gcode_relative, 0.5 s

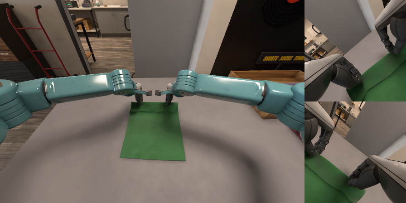R 617 -79 882, 6 9 -99, 100 -4 6, 1, tips 17 36 126, 21 51 126, 9 52 127. L 619 63 882, 5 -9 -99, -100 3 -5, 0, tips 16 -38 125, 22 -52 126, 5 -51 125. Base. Head 0 43. Camera 186 0 1284, 73 0 -68, 0 -100 0

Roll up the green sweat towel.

T1 G91 G1 X14.7 Y0.0 Z0.4 A-0.8 B-15.6 C0.2 S0.0
T2 G91 G1 X15.0 Y0.3 Z-0.6 A-0.6 B-15.8 C0.1 S0.0
